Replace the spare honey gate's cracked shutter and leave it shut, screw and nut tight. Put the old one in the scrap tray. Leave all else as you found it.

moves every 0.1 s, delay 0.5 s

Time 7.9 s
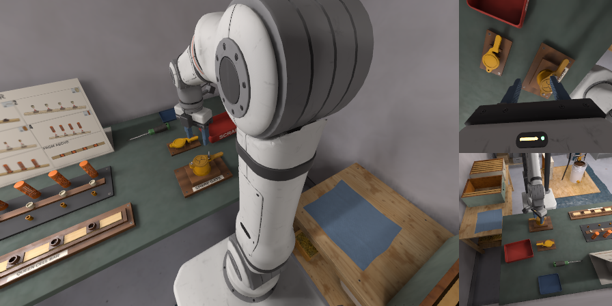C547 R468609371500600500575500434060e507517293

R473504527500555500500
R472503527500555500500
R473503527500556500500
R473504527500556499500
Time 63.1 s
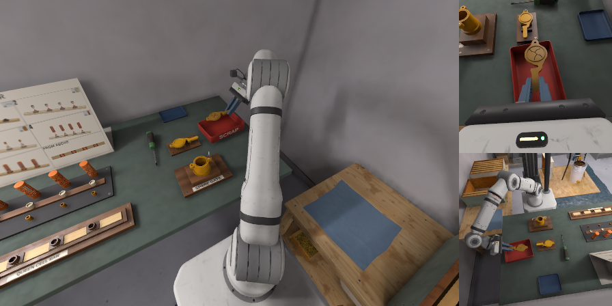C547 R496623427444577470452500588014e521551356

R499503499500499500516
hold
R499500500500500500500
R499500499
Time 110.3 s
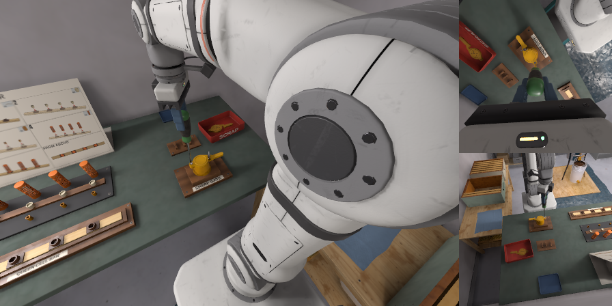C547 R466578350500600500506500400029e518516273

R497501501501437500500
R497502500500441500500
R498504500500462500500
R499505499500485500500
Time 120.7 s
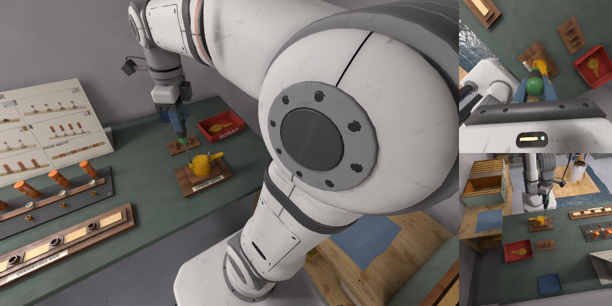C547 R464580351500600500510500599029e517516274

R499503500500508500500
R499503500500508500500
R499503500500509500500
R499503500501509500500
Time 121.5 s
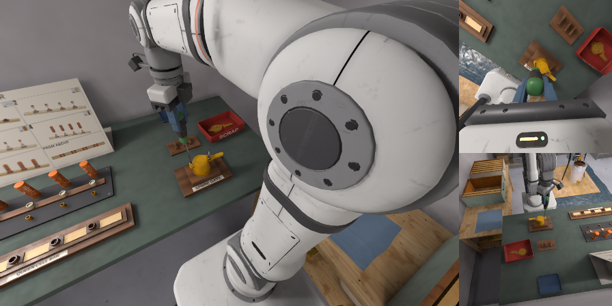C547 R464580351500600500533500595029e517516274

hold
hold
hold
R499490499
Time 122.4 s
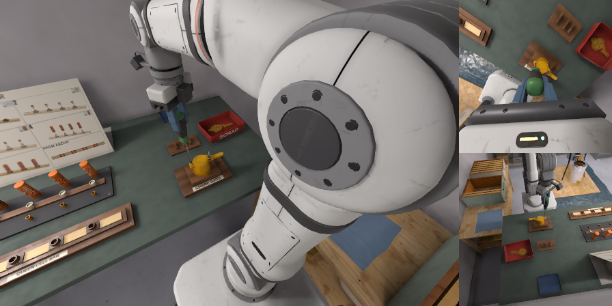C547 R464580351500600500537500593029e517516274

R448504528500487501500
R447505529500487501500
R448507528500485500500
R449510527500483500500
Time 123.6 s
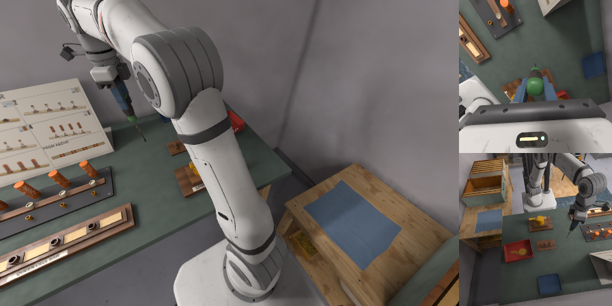C547 R413581379500600500483500599029e481527312

R478525511501490501500
R492526503
R500516499
hold
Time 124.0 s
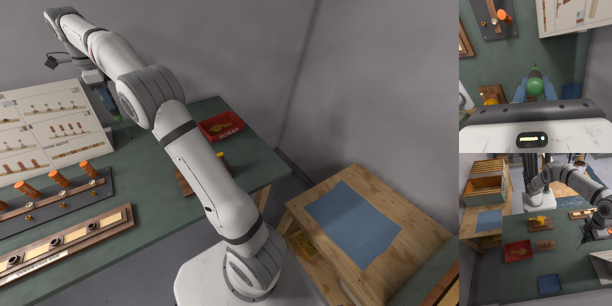C547 R391590392501600500450501586029e458550330

hold
hold
hold
hold
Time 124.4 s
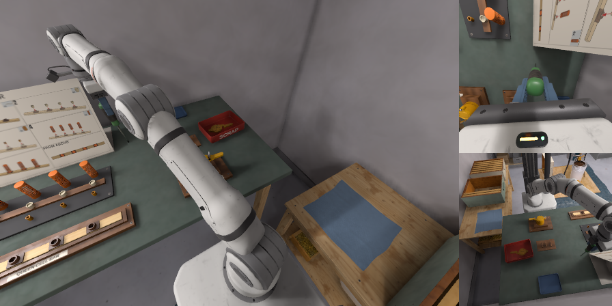C547 R385599395500600500442500581029e453557333

R499505500500500500508
R502509502
R515510511
R530508520
R538513526500500499508
R537519527
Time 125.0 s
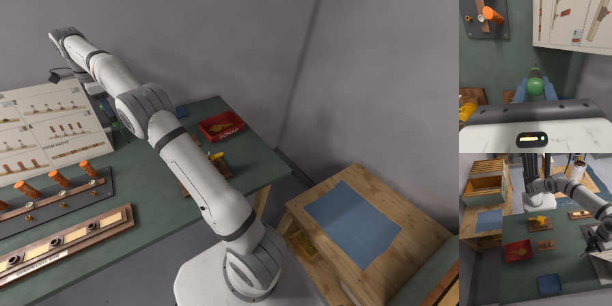C547 R386600395500600500442500582029e454556333

R534525525500500499500
R532530523
R529533521
R527533519
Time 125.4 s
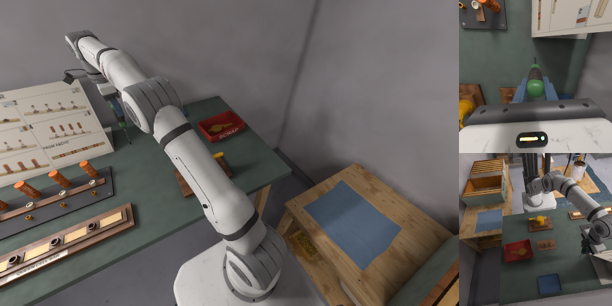C547 R393602400499600500442499582030e458553334

R523537516
R520540514
R515541511
R512539508
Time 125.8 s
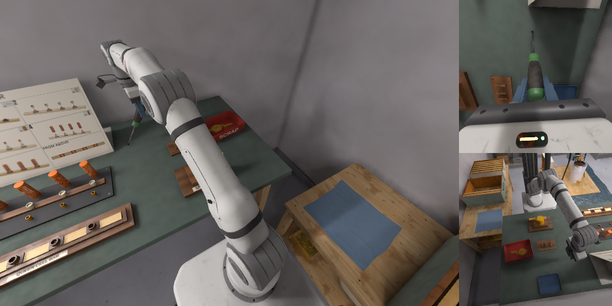C547 R408613411499600500442500582030e466550337

R507531505
R504521503
R502512501
R500505500500500499525
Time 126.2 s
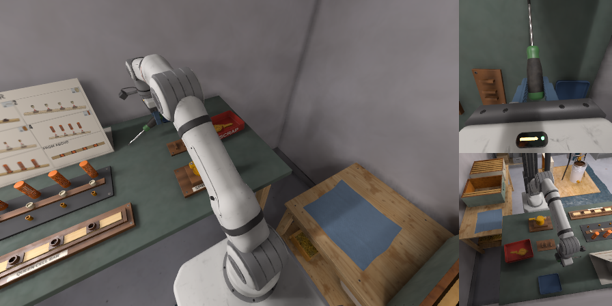C547 R418630418500600500442500582030e470552343

hold
hold
hold
hold
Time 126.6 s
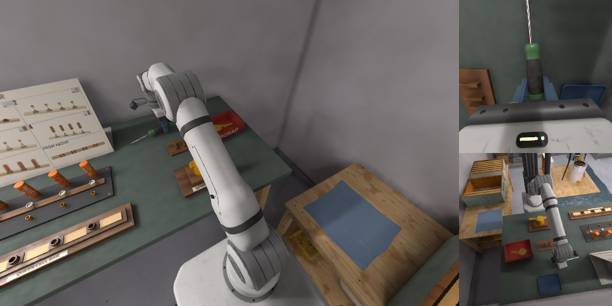C547 R421640419500600500442500582030e470554345

hold
hold
hold
R500481499
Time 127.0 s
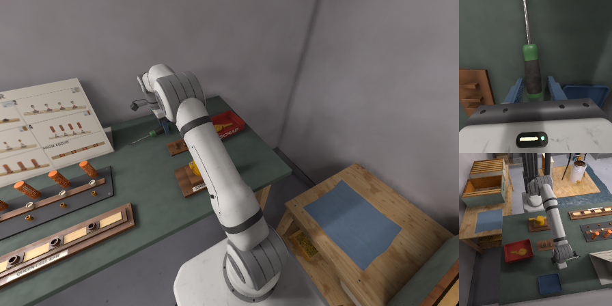C547 R421640420500600500442500582055e470554345

R501464498500497500480
R507460491501484501500
R514470484500470500500
R521476477500457500500
R525480473500449500500
R527482471500445500500
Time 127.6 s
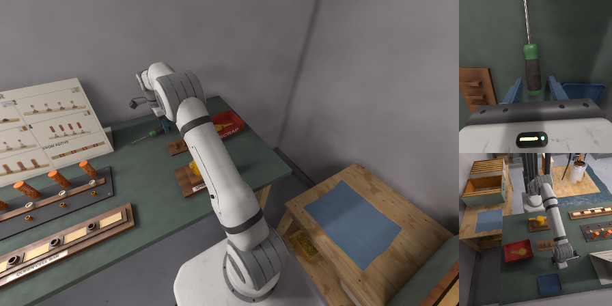C547 R421633419500600500441500581055e471552344

R526482471500444499500
R525482472500444499500
R526482472499445500500
R526483471499445500500
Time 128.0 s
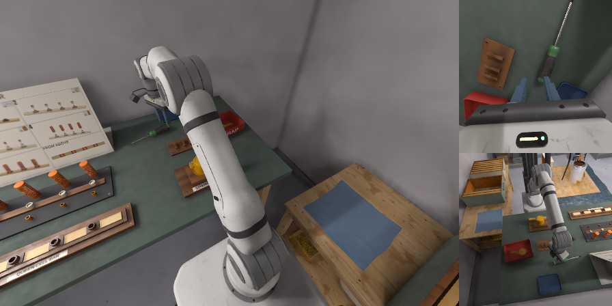C547 R429622411500600501407499537035e478540335

R526484471500445499500
R526486471500444499500
R526489472500444500500
R526493473500445500500
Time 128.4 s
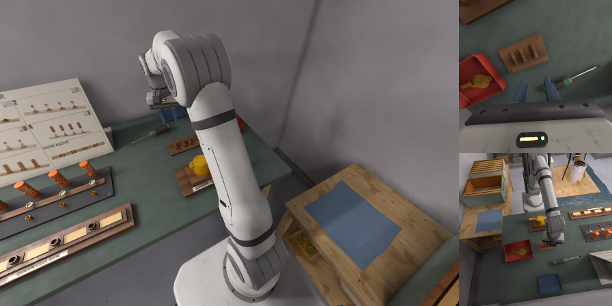C547 R438615401500600501405500468035e485532326

R526496472500445499500
R526499471500444499500
R525500472499444499500
R525500472500445500500
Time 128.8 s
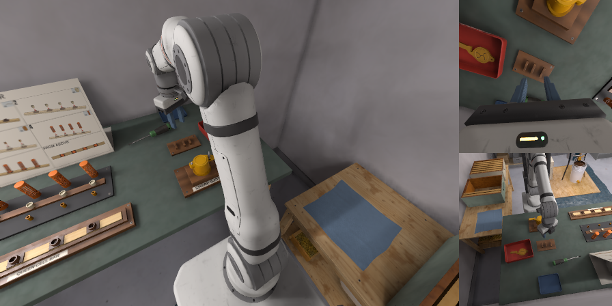C547 R451609388499600501465500406035e496522310

R526500472500445500500
R526500471500444500500
R526501472500445499500
R525502473500447499500
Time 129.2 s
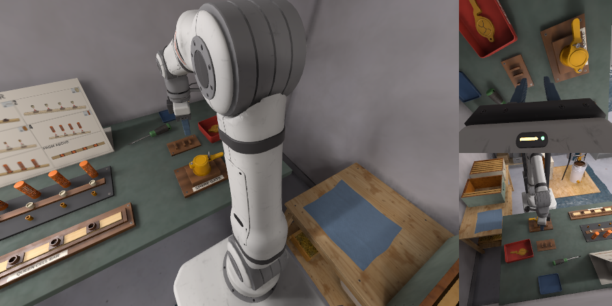C547 R462607376500600500542500409035e504518298

R522504475500451500500
R514509484499468500500
R505514494
R499511500500498499500
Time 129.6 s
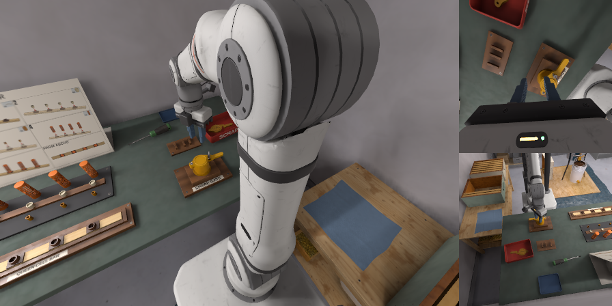C547 R472607366499600501590501457035e509516289

hold
R499500499
hold
hold
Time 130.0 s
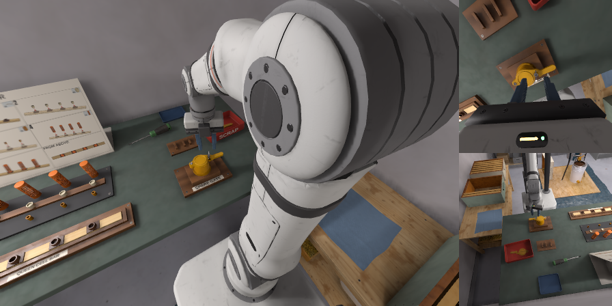C547 R480610358500600500599500512035e514516279

hold
R500507499500506500487
R500513499500511500500
R500515500500508500500
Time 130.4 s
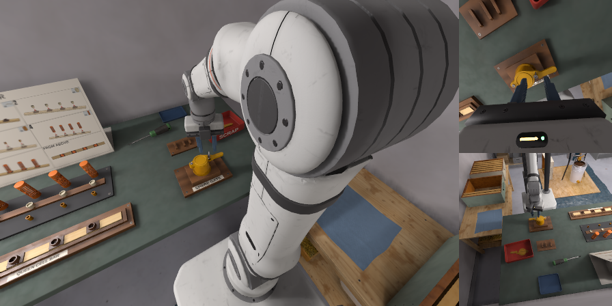C547 R480612358500600501599500513035e514516279

R500512500500503500500
R499507499
R499503499
hold
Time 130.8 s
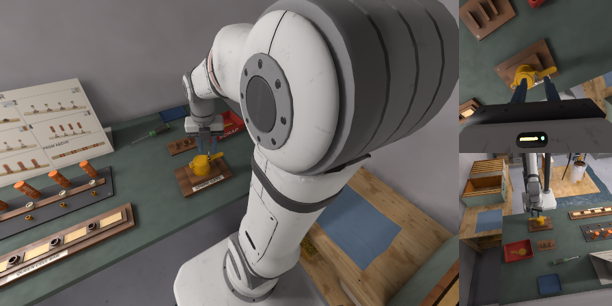C547 R480614358500600500600500507034e514516280

R499500500500500500478
hold
hold
hold
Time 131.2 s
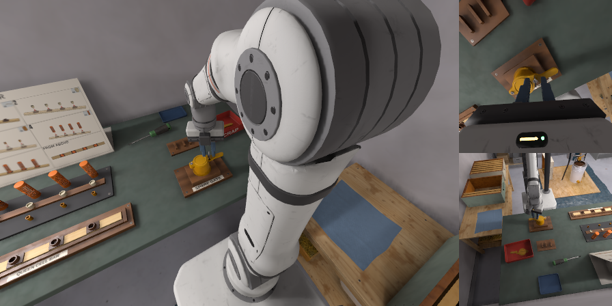C547 R480618358500600500600500502022e513516282

hold
hold
hold
hold
R499500499500523500500
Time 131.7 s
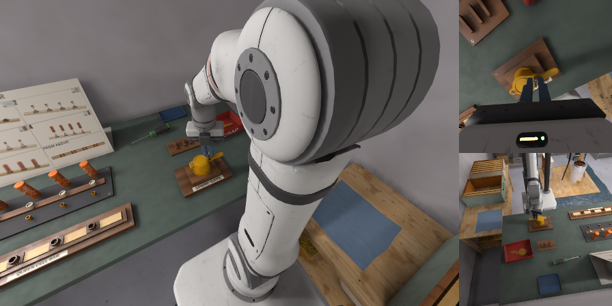C547 R480618358500600500600500502007e513516282

R499500499500547500500
R499500499500558500500
R499500499500558500500
R499500500500559500500
R499500500500559500500
